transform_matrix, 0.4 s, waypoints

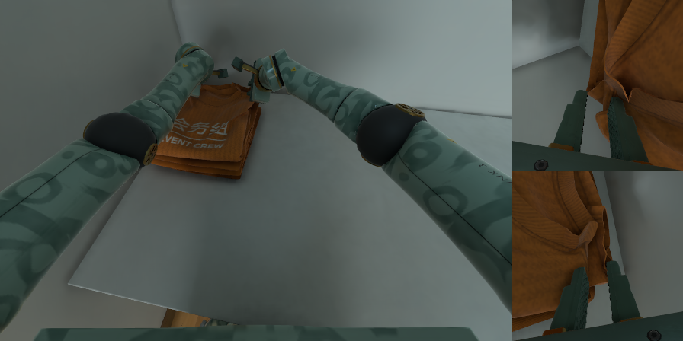R 789 16 98, 68 34 -65, 72 -12 69, 20. L 823 220 96, 68 34 -65, -72 14 -68, 22. Base. Head 0 54. Camera 184 0 479, 58 0 -81, 0 -100 0
right matrix: -0.150 0.716 0.682 0.789 0.934 -0.124 0.335 0.016 0.324 0.687 -0.650 0.098; gripper: 0.020
left matrix: 0.137 -0.723 0.677 0.823 -0.929 0.143 0.340 0.220 -0.343 -0.676 -0.652 0.096; gripper: 0.022
base: 0.000 0.000 0.000
head: -0.002 0.951

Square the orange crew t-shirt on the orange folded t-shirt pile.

right matrix: -0.163 0.686 0.709 0.798 0.937 -0.117 0.330 0.015 0.309 0.718 -0.623 0.097
left matrix: 0.151 -0.693 0.705 0.832 -0.932 0.136 0.335 0.219 -0.328 -0.708 -0.626 0.096
head: -0.001 0.950
